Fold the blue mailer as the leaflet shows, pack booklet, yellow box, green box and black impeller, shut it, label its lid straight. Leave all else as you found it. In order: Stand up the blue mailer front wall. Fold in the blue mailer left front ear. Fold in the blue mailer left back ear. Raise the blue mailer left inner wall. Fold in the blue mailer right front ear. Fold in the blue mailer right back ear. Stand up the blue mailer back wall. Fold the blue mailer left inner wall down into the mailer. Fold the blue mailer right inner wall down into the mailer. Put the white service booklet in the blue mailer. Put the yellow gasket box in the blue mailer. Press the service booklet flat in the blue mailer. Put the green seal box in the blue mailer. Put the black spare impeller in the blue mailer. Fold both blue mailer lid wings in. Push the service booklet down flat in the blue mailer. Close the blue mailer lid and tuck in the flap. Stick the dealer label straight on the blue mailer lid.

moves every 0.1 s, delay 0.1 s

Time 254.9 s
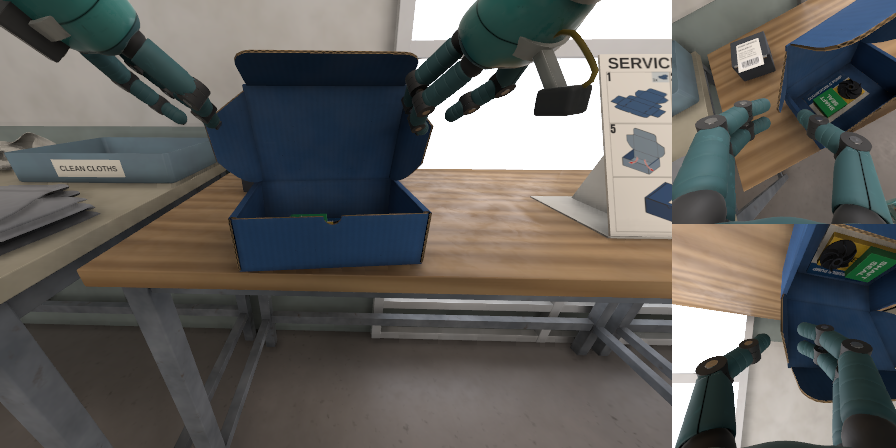C526 R529505334481560578405510470029t500477645i512523647m488522647e601511277 L459502331524564573584524452028t500523646i512477647m488478646e391419268 E499526

R497508510t500504499i500496499m500497499 L505508512500501500500t500496499i500504499m500503499e499514511
R496509512500501500500t500501500i500499500m500498500 L505509515t500499501i500501501m500501501e499516512
R496510511500502500500t500504500i500496500m500496500 L504510514500501500500t500496500i500504500m500504500e499516511
R497507508t500503501 L503507511i500504501e498513508
R498504504t500503501i500496501m500496501 L502504506500501500500t500496500i500505500m500505500e497510504
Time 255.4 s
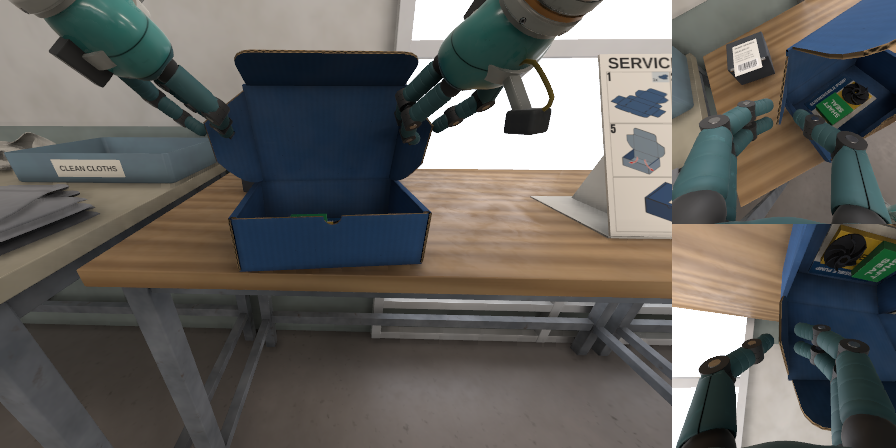C526 R527509339483560578404510472019t500481645i512518646m488518646e599512277 L462507338525564573584524451019t500518645i512482647m488482646e391427273 E499526

R500501502500500501500t500504500i500496500m500496500 Lt500496500i500505500m500504500e497505501
Rt500505500i500496500m500495500 Lt500496500i500506499m500504500
Rt500505500i500495500m500494500 L500499501t500496500i500505500m500505500
Rt500505500i500495500m500495500 Lt500496500i500505500
Rt500505500i500495500m500495500 Lt500496500i500504500m500505500
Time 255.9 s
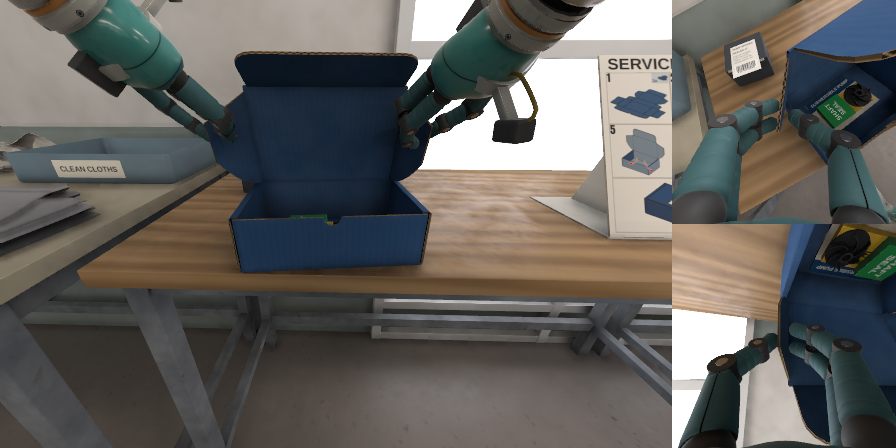C526 R527510340483560578404509472007t500487646i512513647m488511647e599513277 L462508339525564573583524450007t500512645i512489647m488487647e390428274 E499526

Rt500499500i500495500m500494500 Lt500496500i500505500m500505500
Rt500499500i500495500m500495500 Lt500496500i500505500m500505500
Ri500495500m500500499 Lt500501500i500500499m500502500
Rt500508497i500497498m500497498 Lt500495498i500504498m500504498
Rt500514494i500494496m500493496 Lt500490495i500508496m500507496
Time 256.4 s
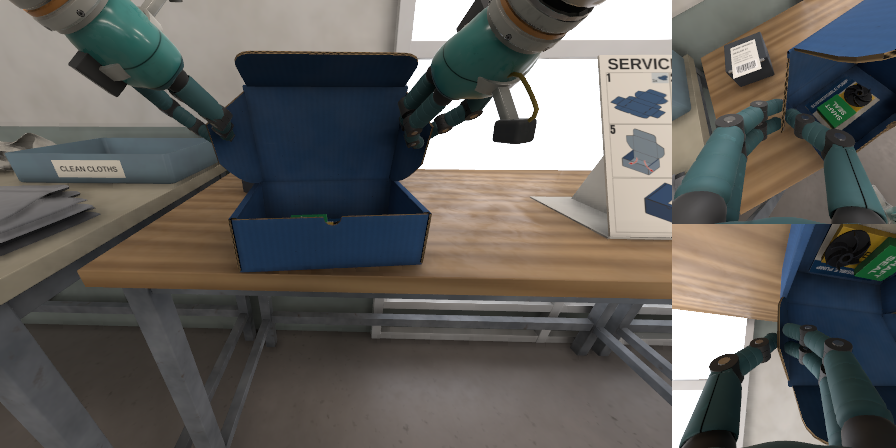C526 R527510340483560578404509472002t500487646i512506647m488507647e599513277 L462508339525564573583524450001t500510646i512492647m488491647e390428274 E499526

Rt500517492i500492495m500489495 Lt500485493i500512495m500510495
Rt500515493 Li500511495
R499499500t500514494 Li500511495m500510495
R499499500499501500500m500489495 L501500500499498500500e500503502
R497498502495504501500i500491496 L504499500497493498500e504504506
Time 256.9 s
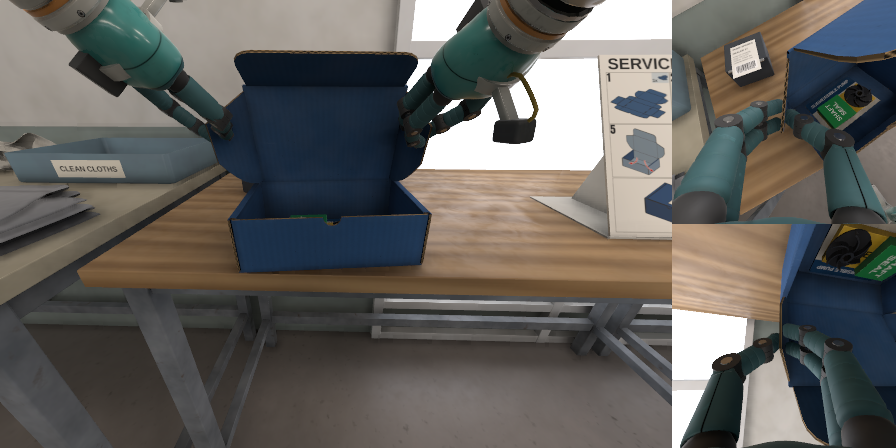C526 R527510340483560578404509472000t500491645i512506645m488507646e598513277 L462508339525564573584524450000t500507645i512493646m488492646e390429274 E499526

R495495505490508502500 L507497502492485495500m500510496e512498510
R491494506488514503500 L512496503489477492500e525492516
R488494505489519505500 L516496503489469490500e535489521
R489498501494520506500e472490518 L517497502492466490500e542492524
R492504495503516505500e490494507 L517499500497466492500e544497524
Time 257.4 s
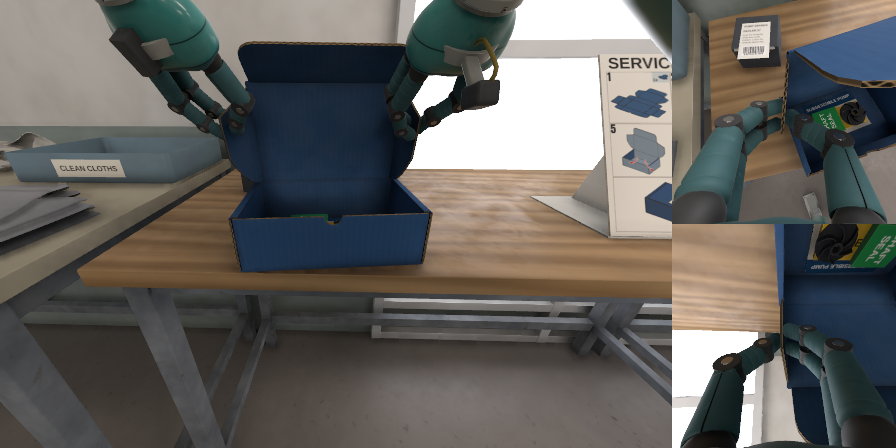C526 R523508342496572569400499495000t500491645i512506646m488507646e583509288 L467506340506573568599506485000t500507645i512493646m488492646e404425283 E499526

R497510490512509503500 L515504496505472494500e540503522
R500516486518502502500 L510511490514482497500e534512521
R501521484521499501500e522525471 L505517485520492499500m500512495e532519521
R502523485523498500500e523527466 L502521483525499501500e536526522
R502524487523497500500 L501524483527502503500
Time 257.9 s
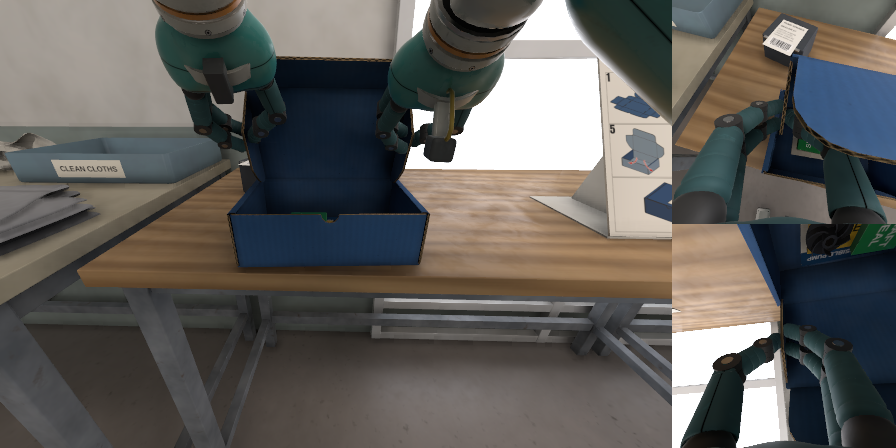C526 R522514336501550586400494505000t500491645i512506646m488506646e590518278 L472511335487558580598495520000t500507645i512493646m488491647e423433295 E499526

R503526489522497499500 L501527485527503504500e552546522
R503524492521497499500 L501524488525503504500e556544515
R502521493518497499500 L500522490522503504500e555539508
R501515494513498499500 L500516494516502503500e548527501
R500509497507499500500 L500510497509501501500e536512498
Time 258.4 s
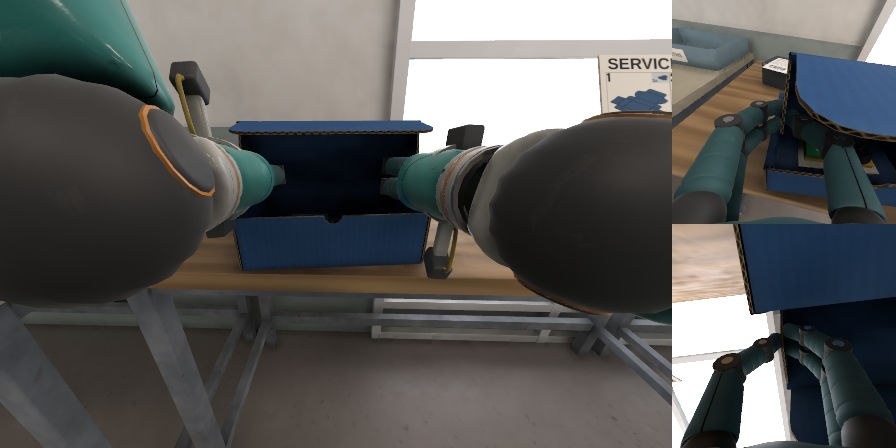C526 R523525331497515599400494498000t500491645i512506646m488507646e599525265 L472523329488516598599494513000t500507645i512493646m488492647e450454301 E499526

R500504499503499500500 Le521502497
L500502500501500501500
hold
L500501500
hold
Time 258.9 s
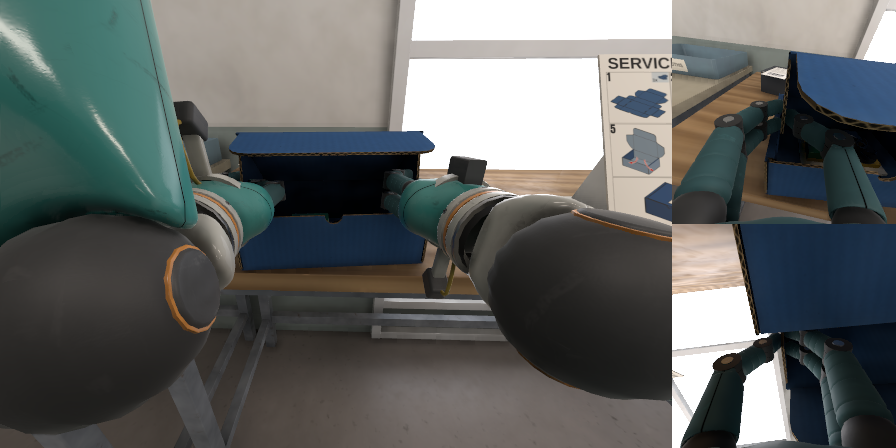C526 R523526331496511599400494497000t500491645i512506646m488507646e600525264 L472524328489510599599494512000t500507645i512493646m488492647e456454301 E499526

Rt500507497i500494498m500494498
Rt500501500i500499500m500499500
Rt500499500i500501500m500501500
R500500500500500501500t500498500i500503500m500503500
Rt500497499i500504499m500504499
R500500500500500500500t500494499i500508500m500507500
R501500500500500499500t500493499i500507500m500507500 Li500510496m500512494
